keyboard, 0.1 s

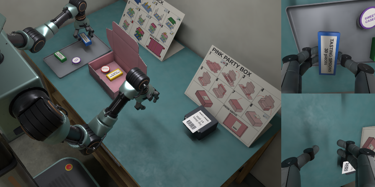R 35 1064 782, 19 96 22, 74 -29 60, 40, tips 0 -29 145, 12 28 146, -12 28 146. L -329 1151 1319, 0 100 1, -85 1 -53, 35, tips 0 26 145, 12 -26 146, -12 -26 147. Base. Camera 1231, 0 79 62, 100 0 0

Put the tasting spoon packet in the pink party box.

L> d9 r6 s16 e7 x15
